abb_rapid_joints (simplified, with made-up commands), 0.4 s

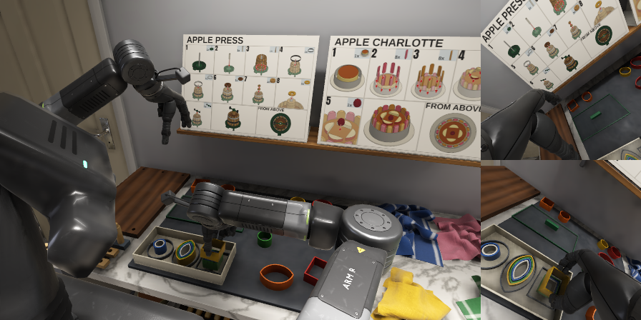R joints 92 21 -88 113 57 -87 94, 437 16 945, -10 10 -99, 100 1 -10, 46, tips 15 16 124, 24 77 125, 6 77 125, -10 42 56, -22 41 51. L joints 112 32 -71 84 74 -97 49, 554 152 1205, 0 0 -100, -100 0 0, 96, tips 15 12 123, 23 -106 124, 6 -106 125, -10 -40 66, -21 -39 60. Torso joints 270. Base. Camera -76 -231 1505, 83 27 -48, 30 -95 -2
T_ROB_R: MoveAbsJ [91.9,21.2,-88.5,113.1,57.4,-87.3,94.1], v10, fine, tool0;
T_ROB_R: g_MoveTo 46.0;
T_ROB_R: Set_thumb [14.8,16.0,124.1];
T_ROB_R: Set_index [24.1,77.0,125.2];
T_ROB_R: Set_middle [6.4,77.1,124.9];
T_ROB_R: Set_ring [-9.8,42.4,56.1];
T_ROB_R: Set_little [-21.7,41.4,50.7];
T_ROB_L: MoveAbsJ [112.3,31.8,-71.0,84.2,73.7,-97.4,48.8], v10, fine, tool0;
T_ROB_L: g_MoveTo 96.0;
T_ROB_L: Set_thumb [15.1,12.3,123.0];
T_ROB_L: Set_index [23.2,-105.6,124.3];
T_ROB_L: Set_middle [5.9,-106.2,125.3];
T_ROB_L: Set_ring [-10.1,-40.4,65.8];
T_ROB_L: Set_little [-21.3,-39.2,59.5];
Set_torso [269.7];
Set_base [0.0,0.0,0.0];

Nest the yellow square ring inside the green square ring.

T_ROB_R: MoveAbsJ [91.0,21.1,-89.0,113.2,56.3,-87.0,94.9], v20, fine, tool0;
T_ROB_R: g_MoveTo 31.4;
T_ROB_R: Set_thumb [15.9,33.3,121.2];
T_ROB_R: Set_index [23.5,68.5,124.0];
T_ROB_R: Set_middle [6.0,68.3,122.9];
T_ROB_R: Set_ring [-9.9,42.6,56.0];
T_ROB_R: Set_little [-21.4,41.4,50.7];
T_ROB_L: Set_thumb [15.1,12.0,123.1];
T_ROB_L: Set_index [23.1,-105.7,124.2];
T_ROB_L: Set_ring [-10.4,-40.6,66.1];
T_ROB_L: Set_little [-21.0,-39.3,59.5];
Set_base [-0.1,-0.1,0.0];
